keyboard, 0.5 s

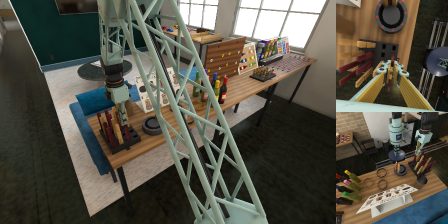R -264 619 751, 0 100 0, 59 0 -81, 8. Base. Camera 810, 0 59 80, 100 0 0

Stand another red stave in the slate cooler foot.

> d23 r56 w16 q6 x8
